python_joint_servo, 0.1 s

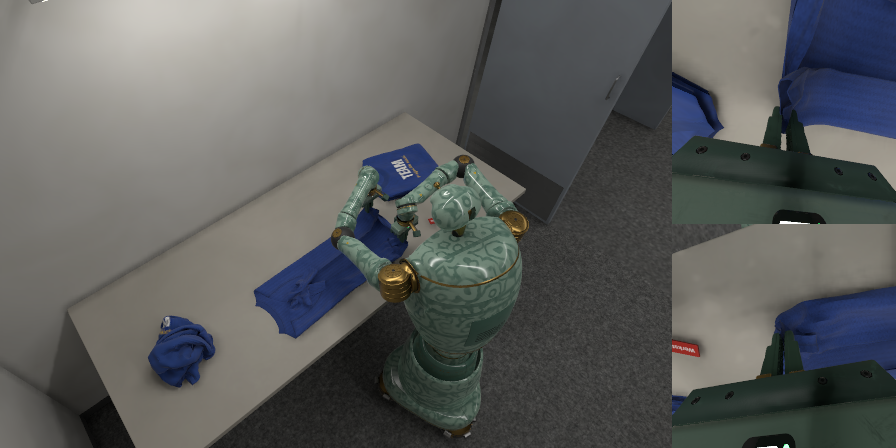R joints 110 9 -98 114 -118 101 61, 379 9 873, 1 -5 -100, -21 98 -5, 5. L joints 85 11 -63 74 114 -130 -65, 591 52 870, 1 -5 -100, -21 98 -5, 8. Torso joints 216. Base. Camera -501 737 2342, 57 -27 -77, -46 -89 -3
right.servo_j([1.923, 0.166, -1.712, 1.989, -2.060, 1.759, 1.056])
right.gripper.move(0.005)
left.servo_j([1.491, 0.194, -1.092, 1.293, 1.982, -2.276, -1.143])
left.gripper.move(0.008)
torso.move(0.216)
base.move(0.000, 0.000, 0.000)

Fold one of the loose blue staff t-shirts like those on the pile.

right.servo_j([1.977, 0.110, -1.687, 1.948, -2.016, 1.816, 1.038])
right.gripper.move(0.000)
left.servo_j([1.518, 0.248, -1.077, 1.352, 2.049, -2.289, -1.120])
left.gripper.move(0.006)
